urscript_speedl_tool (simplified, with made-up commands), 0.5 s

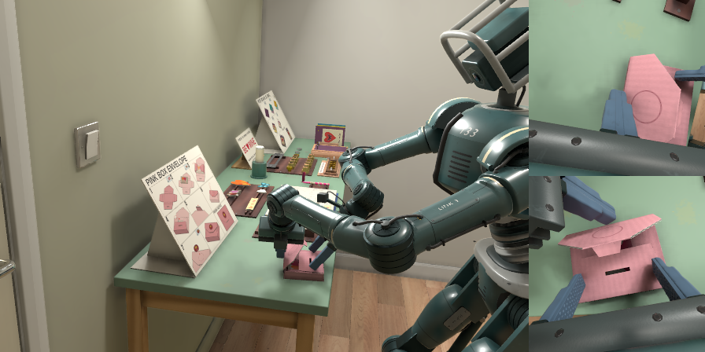R 152 559 1159, -58 81 4, 7 0 100, 92. L 65 556 1166, 3 87 50, 100 1 -8, 0. Base. Camera 597, 1 29 96, 100 -4 0

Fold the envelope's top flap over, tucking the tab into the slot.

right: speedl(in_tool([0.000, 0.000, 0.000, 0.00, 0.00, 0.00]), a=5)
right: rq_move(42)
left: speedl(in_tool([0.010, 0.032, -0.017, 0.00, 0.00, 0.00]), a=5)
left: rq_move(254)
set_base([0.000, 0.000, 0.000])
